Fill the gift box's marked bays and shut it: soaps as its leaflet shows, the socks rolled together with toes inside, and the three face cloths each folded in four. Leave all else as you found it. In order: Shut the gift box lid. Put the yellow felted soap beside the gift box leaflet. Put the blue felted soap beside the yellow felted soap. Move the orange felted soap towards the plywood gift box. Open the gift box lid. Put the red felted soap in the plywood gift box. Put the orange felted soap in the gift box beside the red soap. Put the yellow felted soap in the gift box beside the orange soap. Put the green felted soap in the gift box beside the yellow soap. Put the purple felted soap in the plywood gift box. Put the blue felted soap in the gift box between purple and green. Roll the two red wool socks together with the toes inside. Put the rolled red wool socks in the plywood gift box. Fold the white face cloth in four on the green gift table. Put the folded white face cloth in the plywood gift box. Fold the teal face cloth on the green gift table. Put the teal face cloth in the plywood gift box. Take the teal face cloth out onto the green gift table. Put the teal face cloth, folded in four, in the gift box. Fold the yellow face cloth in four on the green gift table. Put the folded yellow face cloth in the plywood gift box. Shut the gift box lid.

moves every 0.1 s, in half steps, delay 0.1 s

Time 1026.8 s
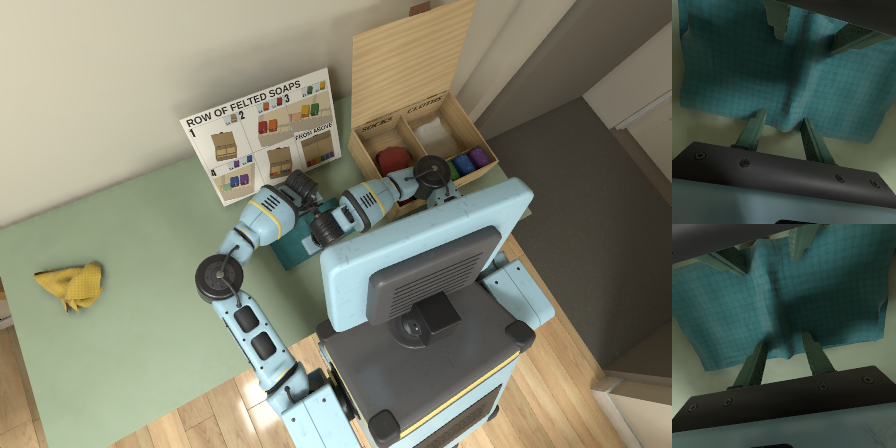C571 R515757318495600507584500554050e585700352 L504759339504600493416500446048e459689280

hold
R500508500500500500497 L499506498500500500497
hold
R500508500501500497497 L500506500498500501497
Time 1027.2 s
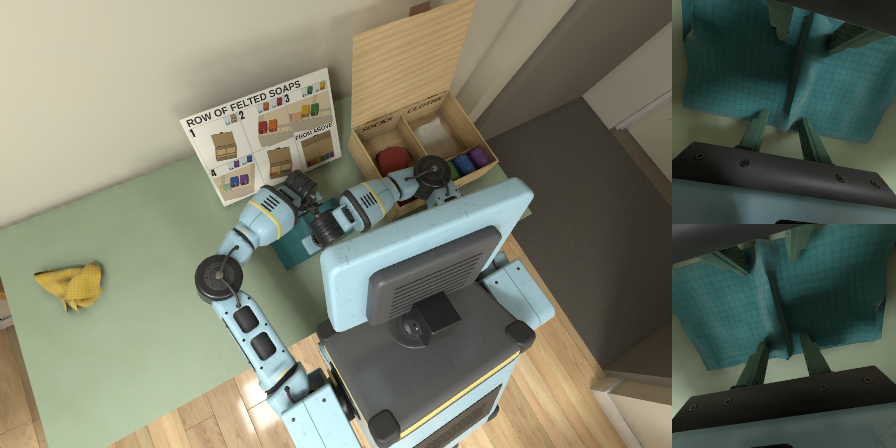C571 R515757318495600507584501554044e585700352 L504759339505600494416501446043e459689280

hold
R501508502500500500497 L497506499500500500497
hold
R503508501500500500497 L498506501498500501497
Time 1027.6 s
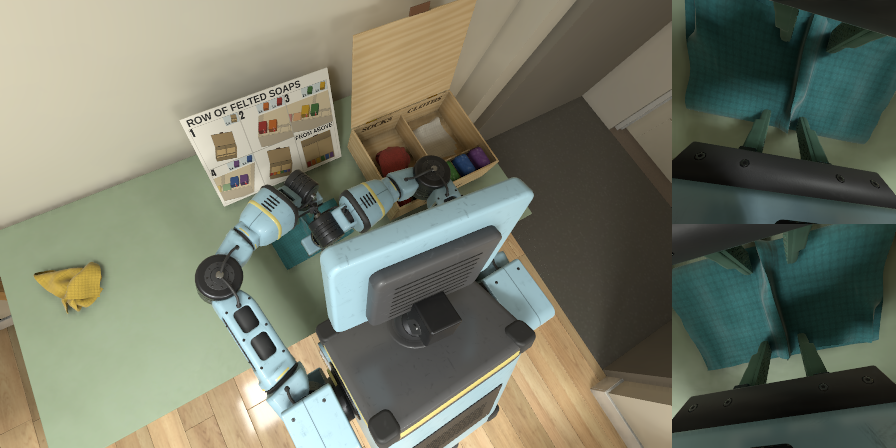C571 R515757318495600507584500554039e585700352 L504759339505600494416500446037e459689280

hold
R501508502500500500497 L500506500499500498497
hold
R500508500501500497497 L497506499500500500497
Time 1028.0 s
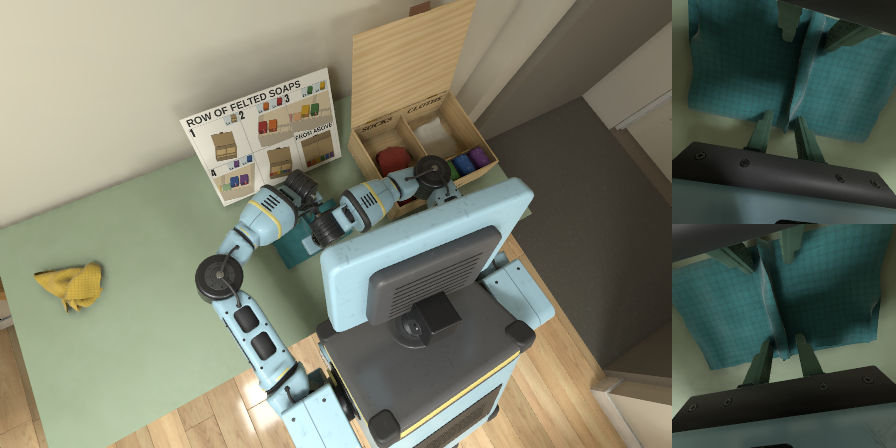C571 R515757318494600507584501554033e585700352 L504759339505600493416501446031e459689280

hold
R501508502500500500497 L499506498498500501497
hold
R503508501500500500497 L500506500500500500497
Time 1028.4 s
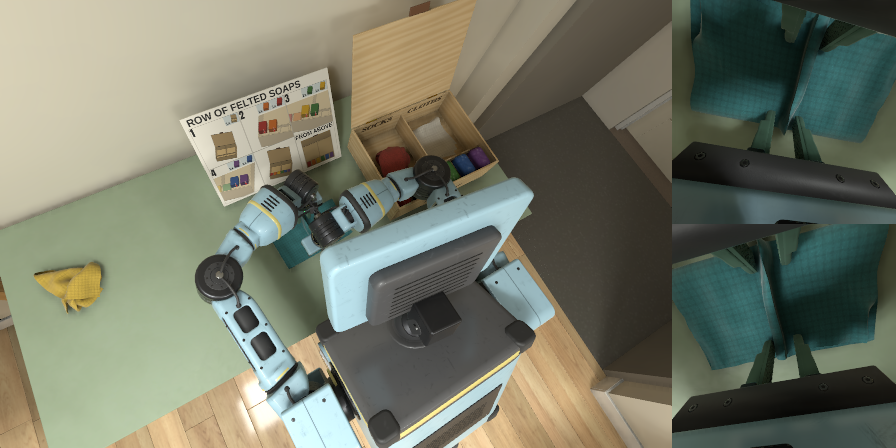C571 R515757318495600507584501554027e585700352 L504759339504600493416500446026e459689280

hold
R500508500499500498497 L498506501499500498497
hold
R501508502500500500497 L498506501498498501497
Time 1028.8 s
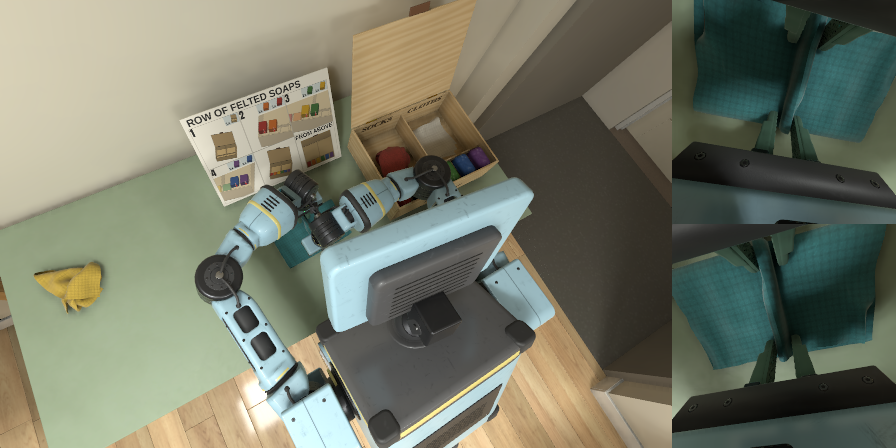C571 R515757318495600507584500554022e585700352 L504759339505600494416501446020e459689280

hold
R501508502502500499497 L500506500500500500497
hold
R500508500500500500497 L499506498500500500497
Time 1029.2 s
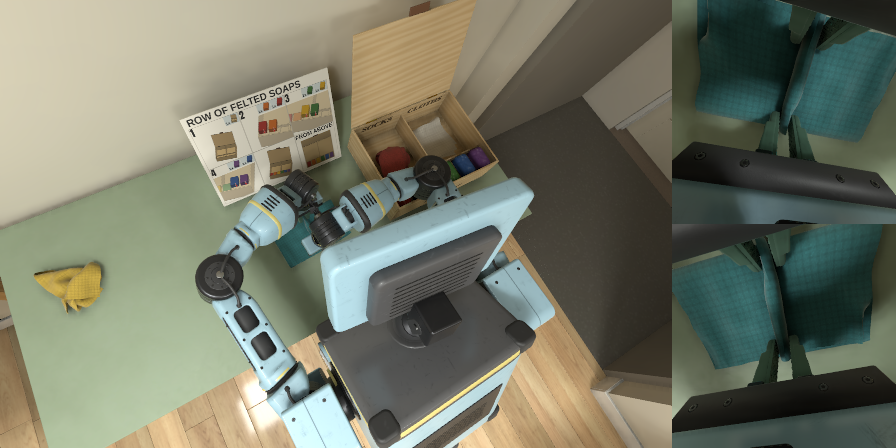C571 R515757318495600507584500554017e585700352 L504759339505600493416500446014e459689280

hold
R500508500499500498497 L498506501497500499497
hold
L500506500500500500497
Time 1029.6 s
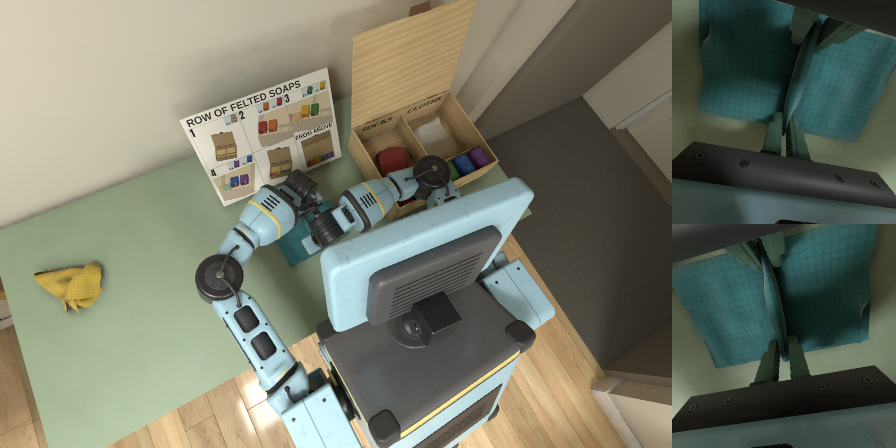C571 R515757318495600507584500554014e585700352 L504759339505600493416500446008e459689280

hold
hold
hold
hold
L500506500500500500508
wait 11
R500504500500500500496 L500502500499500498505
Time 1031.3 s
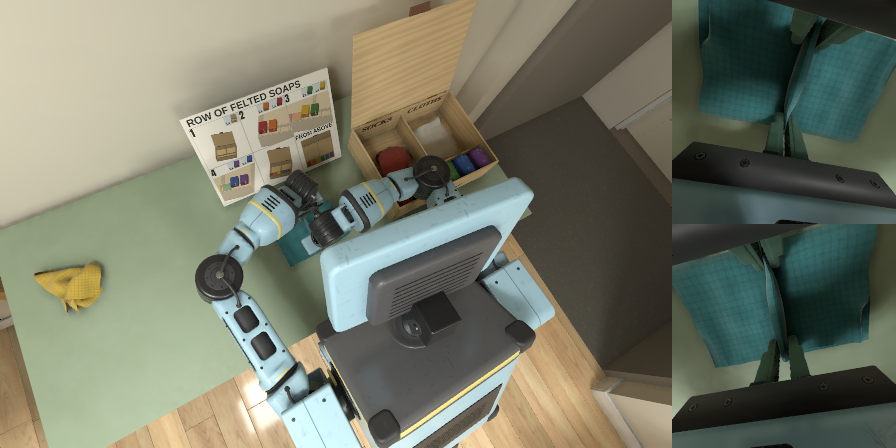C571 R515757318495600507584500554014e585700352 L504759339504600494416500446004e459689280

R500500500500500500505 L500500500
R500500500500500500505
hold
R500500500500500500505
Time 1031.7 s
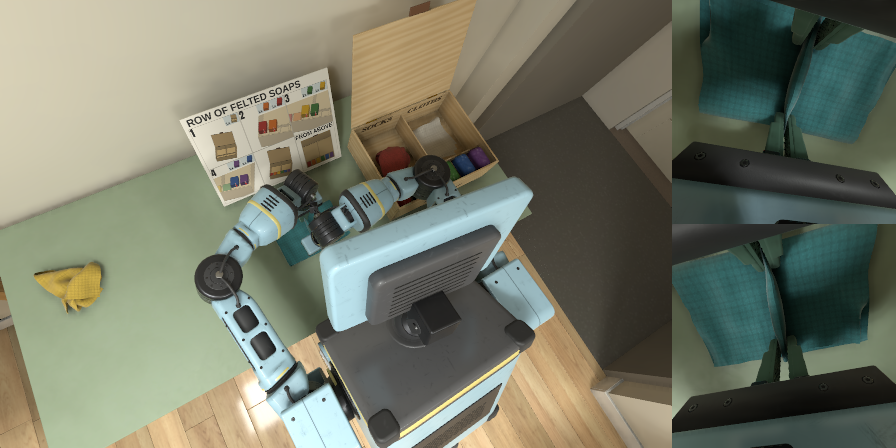C571 R515757318496600507584500554011e585700352 L504759339505600493416500446004e459689280

L498500501
R500500500500500500497
L500500500
hold
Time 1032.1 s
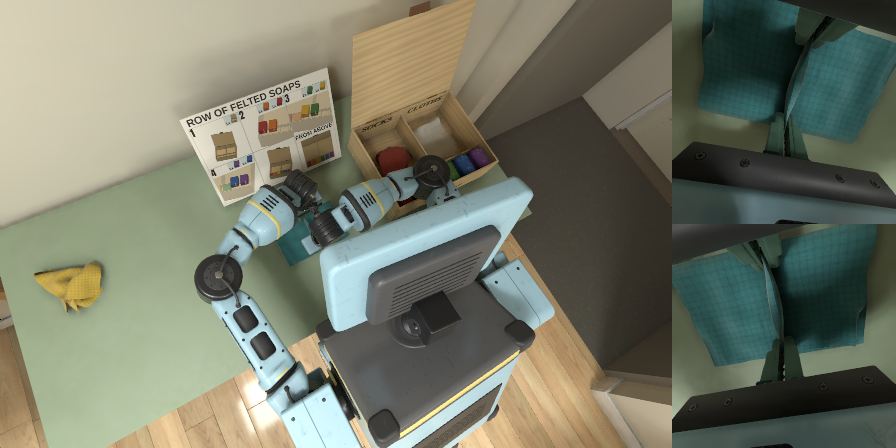C571 R515757318496600507584500554004e585700352 L503759339505600493416501446004e458689280

L500500500
hold
R500498500500500500505 L500498500
R500486500 L500486500
R500470500 L500470500
R500456500 L499456498
R500446500 L499448498
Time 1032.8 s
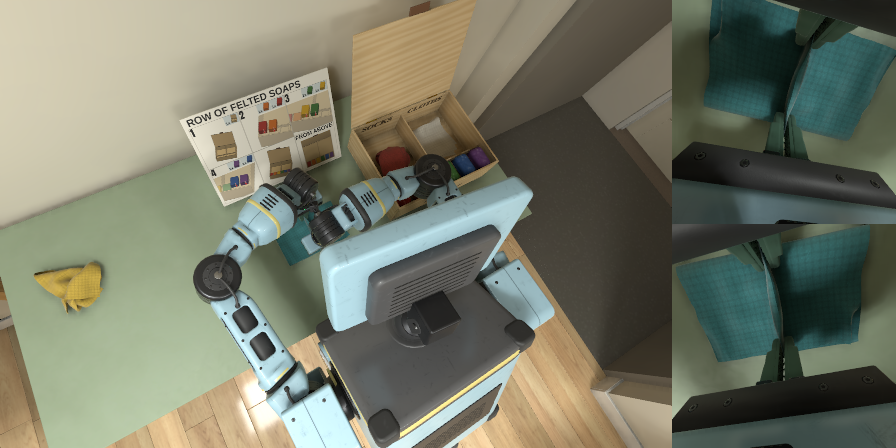C571 R515754318495600507584500554004e585698352 L503757339505600493416501446004e458687279

R500440500 L502444499
R498440501e499462498 L502446499
R498442501e502462499 L500444500
R500442500497500499500e498466496 L500444500501500502500
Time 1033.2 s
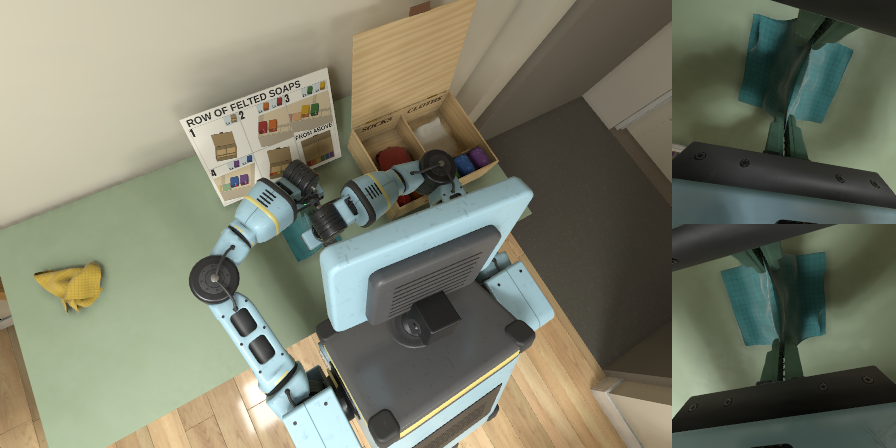C571 R515740318495600507584500554004e585691352 L503744339505600493416501446004e458681278

R500440500 L499446498
R499440503499498498500 L502444499
R501446502499492498500 L502446499500496500500
R504446505500484500500 L500446500501490502500
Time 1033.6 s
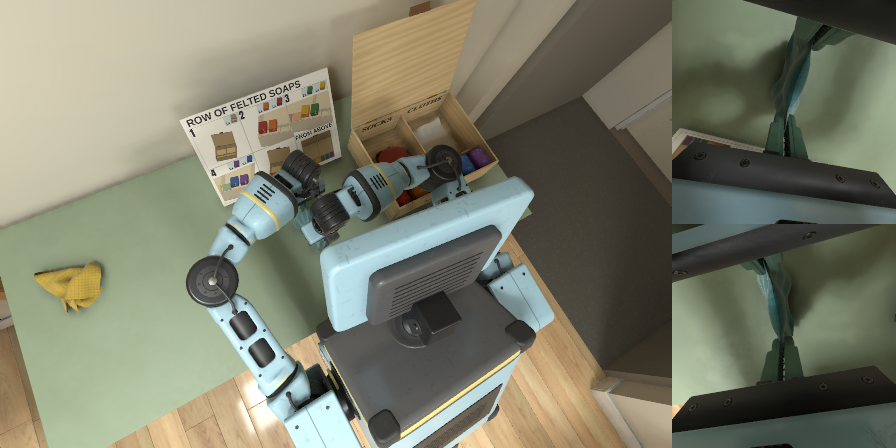C571 R515727318496600506584500555004e585684351 L503732339504600494416500446004e459675277

R506446510500478500500 L500448500501484502500
R511446515500476500500e520460500 L501448502500480500500
R517450519500476500500e529452501 L501452502499476498500
R518454523500476500500e529464503 L499452503500476500500
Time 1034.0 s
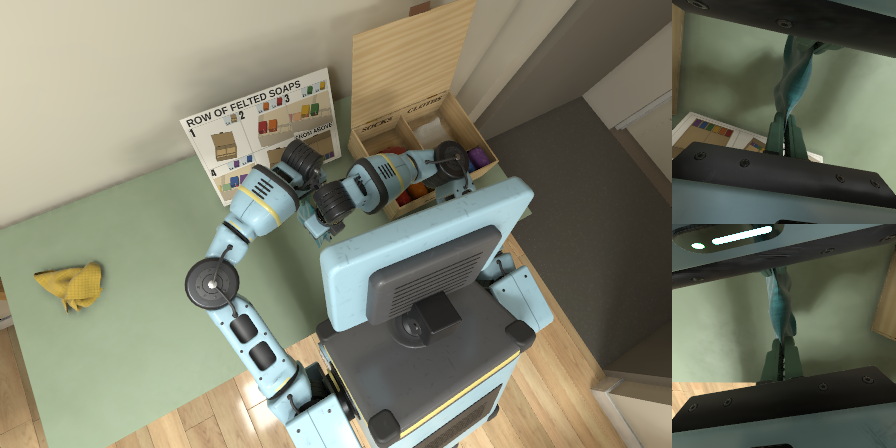C571 R517715320495600505574500567004e587677351 L503720339504600495423500437004e461669276

R518462523500474500500e526484506 L499456503500476500500
R520468522500474500500e528482505 L501462502500476500500
R521476524500476500500e535476505 L501470502500476500500
R521478524500476500500e532478504 L503474501502476499500
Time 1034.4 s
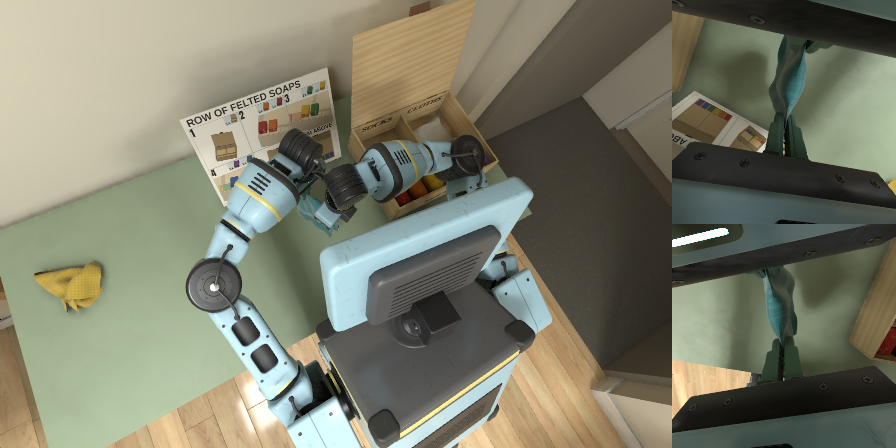C571 R521707324494600504562500579004e593671351 L503711340505600495434500425004e462664275

R523480525500474500500 L508478503500476500500
R527482528500474500500 L513480505500476500500
R528484530500476500500e534496508 L516482508500476500500
R528484530500476500500e538484503 L519482509500476500500
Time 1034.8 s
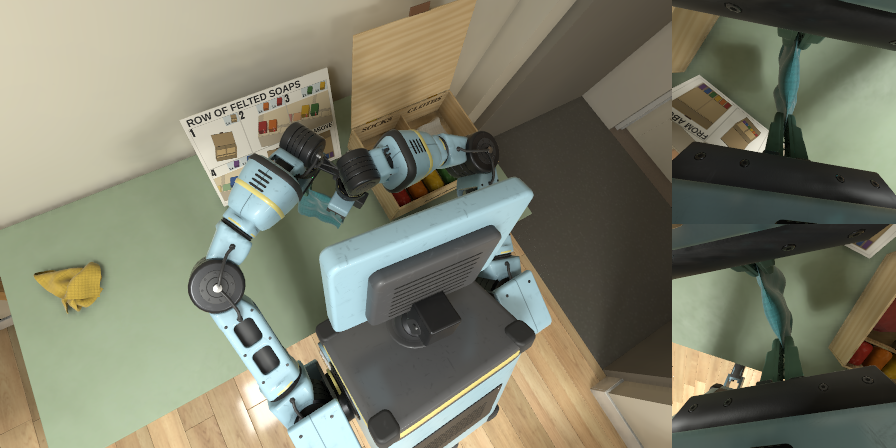C571 R527702331493600503543500590004e600669353 L505705340506600497451500413004e465661275

R529486529499474498500e541488504 L524484510500476500500
R530488531500474500500 L528486510502476499500
R531490533500476500500 L529488512502476499500
R531494533500476500500e536498504 L530490514500476500500
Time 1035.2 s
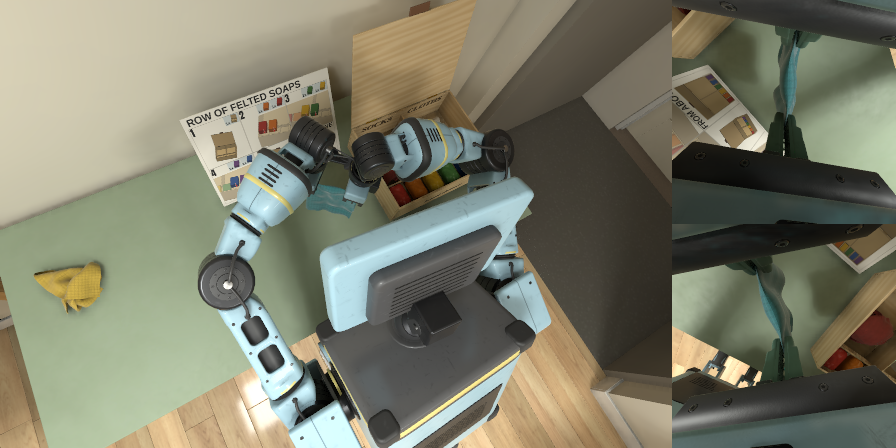C571 R533699337493600502525500597004e609667354 L510701342507600498468501405004e469658277

R530496531500474500500e539490501 L528492514500476500500
R530496531502474499500e538496502 L529494512502476499500
R529496533502476499500 L529496512504478498500
R530496535503476501500 L530498514503478501500
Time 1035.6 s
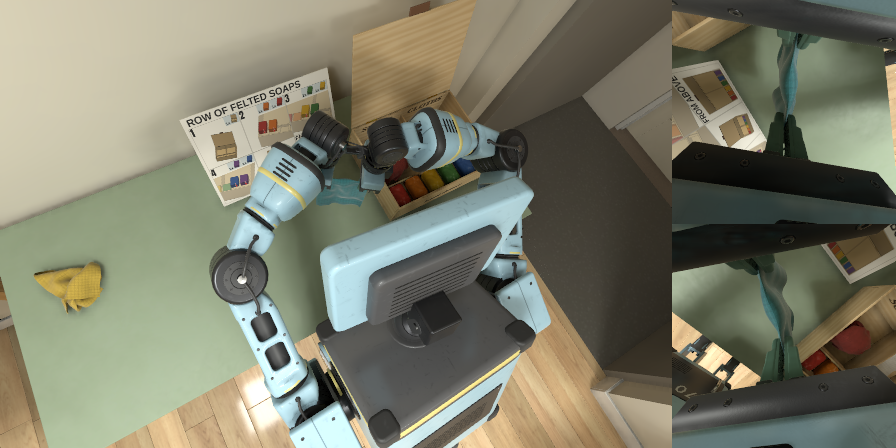C571 R540697344493600501506500600004e617667354 L517699345507600500486501401004e475657279

R532498534503474501500 L535498516503476501500
R534500534503474501500 L537498515504476500500
R532498534502476499500e536498498 L539498514504476500500
R532498534502476499500e539490494 L539498516503476501500
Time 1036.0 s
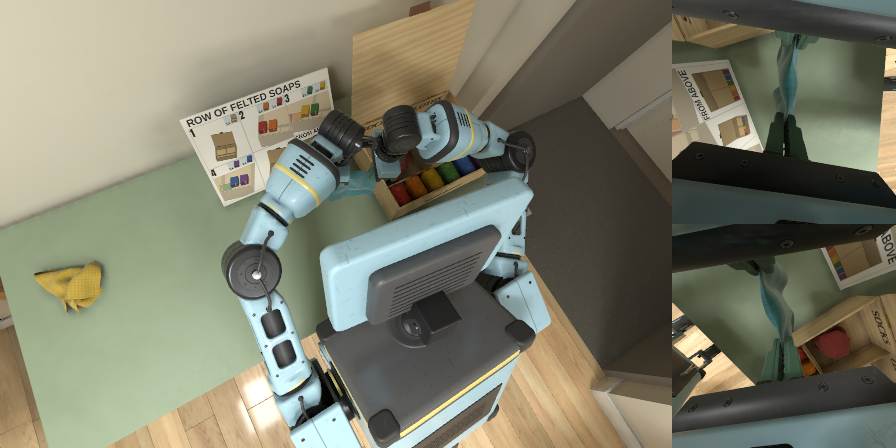C571 R548697352492600501486498599004e624670355 L524699348506600504504503400004e480655281

R533498536504476500500e533498497 L542498517502476499500
R533500536504476500500e532508499 L542498517504478498500
R525500529503480501500e523506499 L531500513504482500500
R517500519500486500500 L521500509503488501500
